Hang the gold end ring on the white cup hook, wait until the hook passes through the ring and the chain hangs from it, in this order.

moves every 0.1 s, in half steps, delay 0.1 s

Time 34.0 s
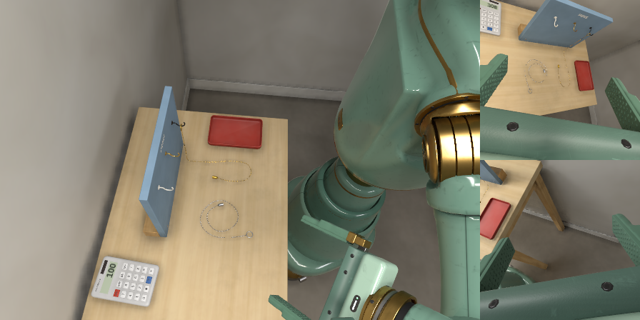C561 R527645503434564461451503587110e625641502 L525622277439556556536457583110e601649250

hold
Le512492496
Le530478490
Le542466487
Le542462487
Le541462489
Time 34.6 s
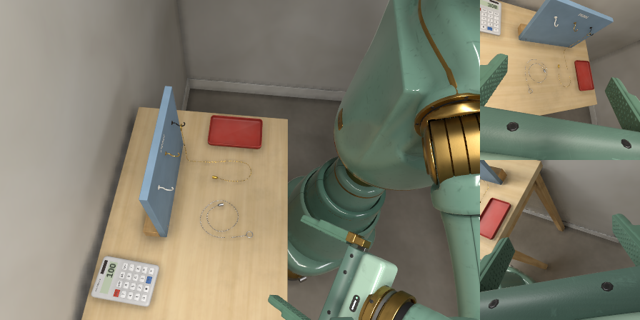C561 R527645503434564461451503587110e625642502 L525622277439556555536458583110e606645249

Le541460490
Le540456492
Le537454493
L500502504502502501460e535454495
L498514516505508498460e510474496
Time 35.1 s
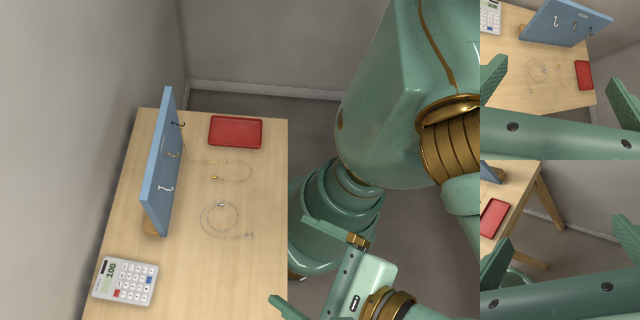C561 R527645503434564461451503587110e625641502 L525622277439556555536458583109e617633246

L494528530509516493460e491494494
L488540545516522493470
L484548556519526495500
L480552565522526498500
L479552569525524502500
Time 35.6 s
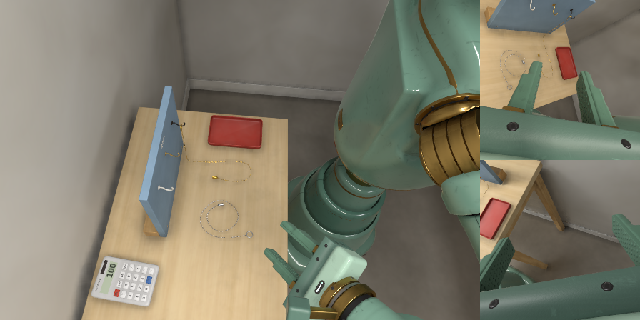C561 R527645503434564461452503587110e625641502 L521632289453550573548446569040e615630244

L478550575526522504500
L477548577528518505500
L476544581531514508500
L473540582533508509500
L473538584535502510500
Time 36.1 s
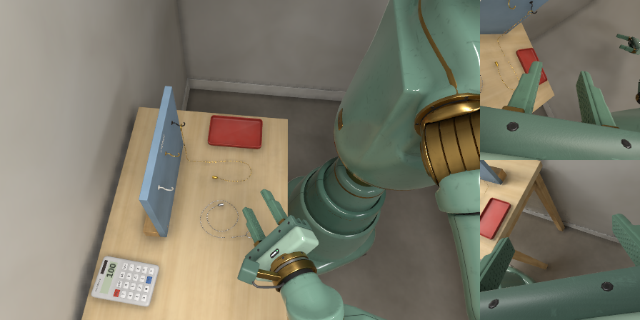C561 R527645503434564461452503587110e625641502 L514646310466526590562434542040e604638245

L471536583535498510500
L468534584534492507500
L465532587532486506500
L465530587528478505500
L464530583523474503500
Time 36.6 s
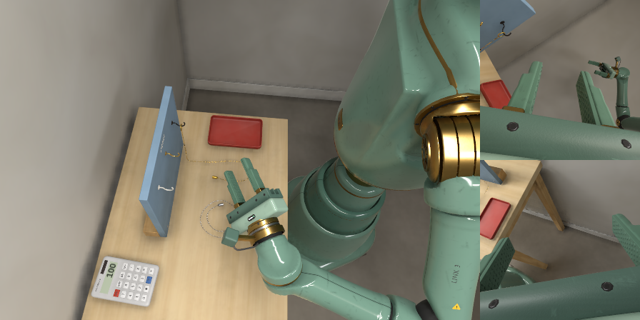C561 R527645503434564461452503587110e625641502 L505656334459494591565428524040e596659258

L466532579518470499500
L466534575510466496500
L468536569502464494500
L473536562493466495500
L480528550489472496500
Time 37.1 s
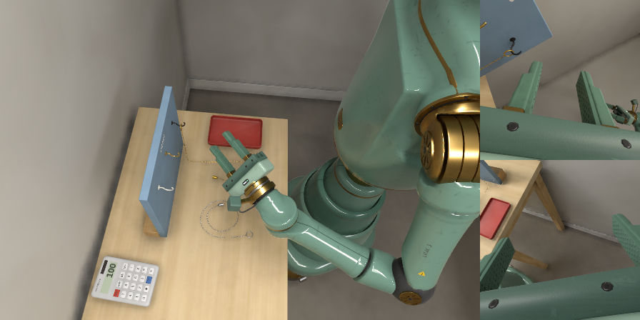C561 R527645503434564461452503587110e625641502 L496666355434487574555424535040e596675279

L487520538488478497500e405456425
L491520527486482497500e394446427
L489530522480480496500e415466470
L490530530474478496500
L491528533470478499500
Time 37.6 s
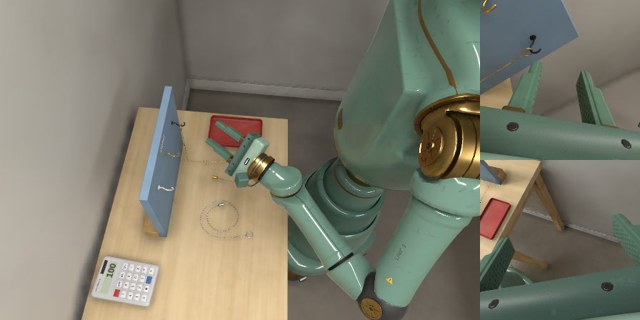C561 R527645503434564461452503587110e625641502 L492673364420498560544430556040e577668270

L490524530470480501500
L490520526470482501500
L489516522470482501500
L489514522469482503500
L490510520469484503500
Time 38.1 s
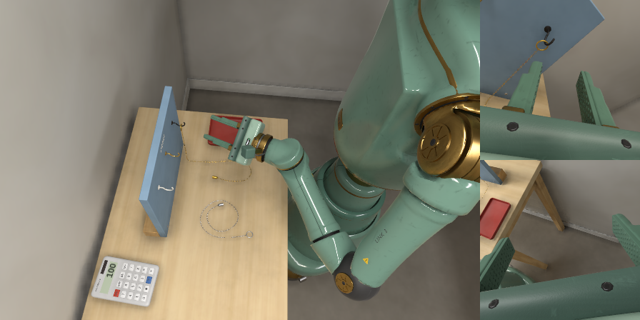C561 R527645503434564461452503587110e625641502 L490679372411513543531450581040e568672281

L488506514468484504500
L487504510470482505500
L486500507470482505500
L486498503470484505500
L486494497472484506500
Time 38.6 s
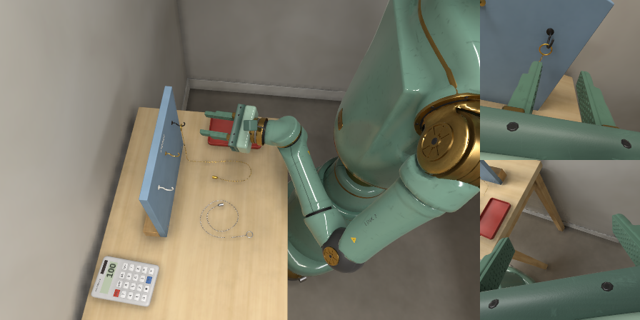C561 R527645503434564461452503587110e625641502 L486680375405519523519479596040e565676294

L489490491474482507500
L490490487478486506500
L493492486483490504500
L496494490
L500496496497498501500
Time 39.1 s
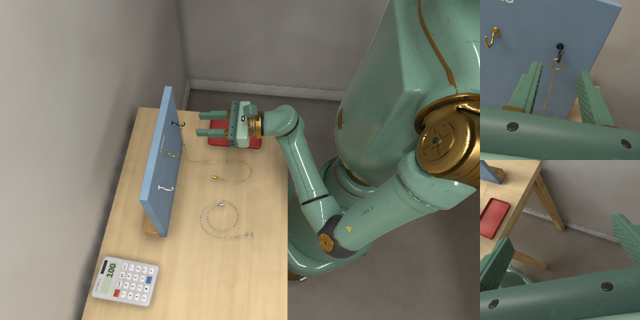C561 R527645503434564461451503587110e625641502 L483678373402518507507500600040e564678302

L501498498500498500500
L502500501
hold
L498500499500500500496
L487508501
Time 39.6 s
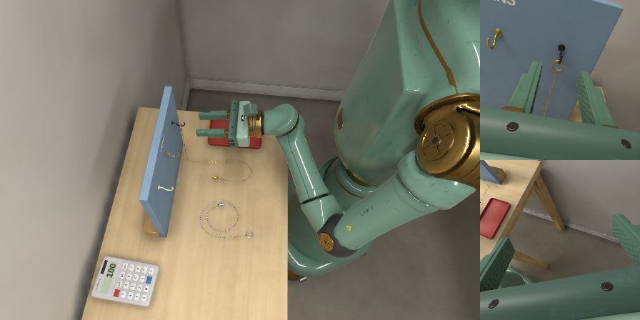C561 R527645503434564461451503587110e625641502 L483678372402518506506500600040e564678303

L473516504
L466518504
L464516503
L467512502
L470508501
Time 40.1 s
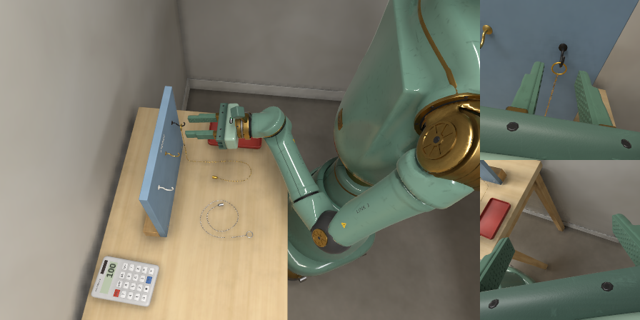C561 R527645503434564461452503587110e625641502 L475682373402518506506500600036e560677304

L473506502500500500500
L478504502
L488502502
L497500501
hold
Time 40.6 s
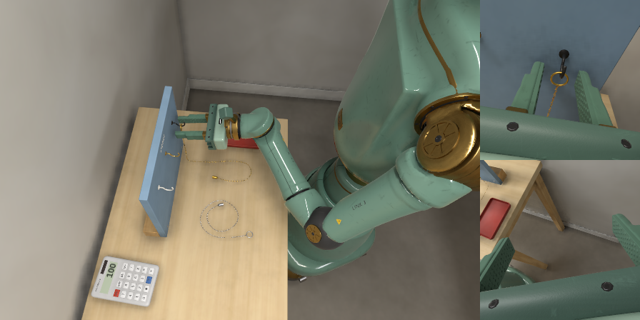C561 R527645503434564461451503587110e625641502 L469683374402517506506500600036e557675306

hold
L501500498500500500478
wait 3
L500498500500500500495
hold
L500498500501500498500
L502498501500500489500
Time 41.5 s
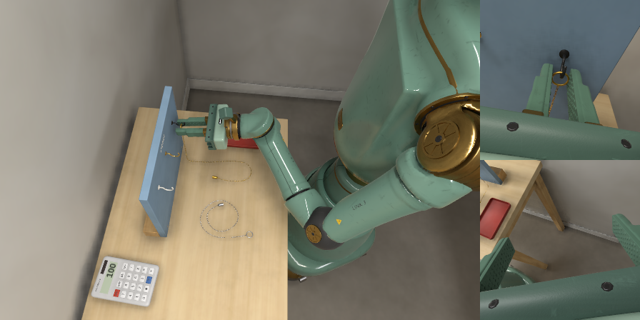C561 R527645503434564461451503587110e625641502 L469683374402518506506500600018e556675306

L503496499497500480500
L504496500497500475500
L503496499499500471500
L503498499497500469500
L504498500496500466500
